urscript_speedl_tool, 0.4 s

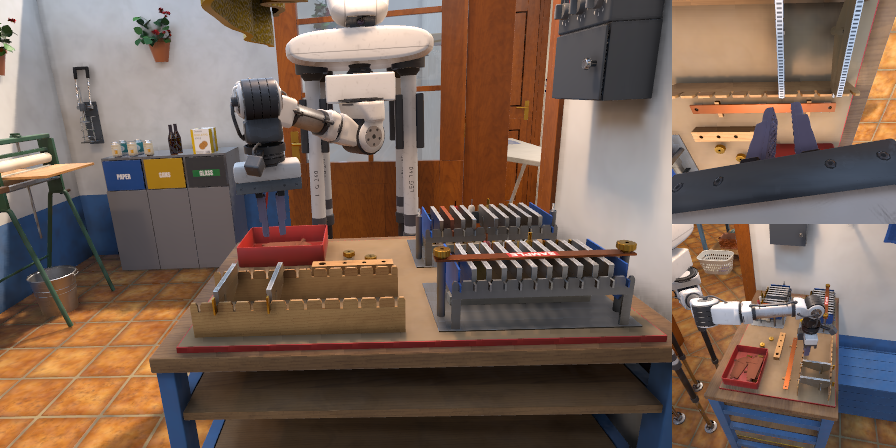R -124 229 764, 1 100 5, -99 2 -17, 18. Base. Camera 391, -1 29 96, 100 5 0

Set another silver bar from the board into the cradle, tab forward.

speedl(in_tool([0.069, 0.003, 0.019, -0.02, 0.09, 0.39]), a=5)
rq_move(214)
set_base([0.000, 0.000, 0.000])
